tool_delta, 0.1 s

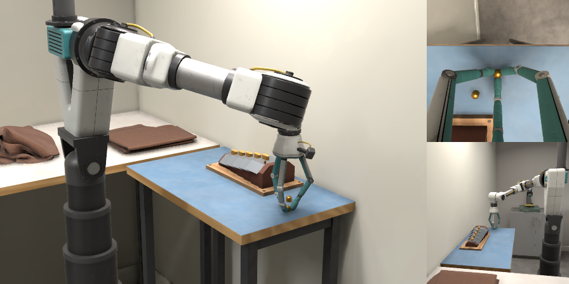R 191 624 1501, 0 100 0, -100 0 -6, 12, tips 0 -13 198, 11 6 198, -10 6 199. Camera 1486, 0 28 96, 100 1 0

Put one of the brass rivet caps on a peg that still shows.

R499500494500500500488t500507498i490494496m511494496
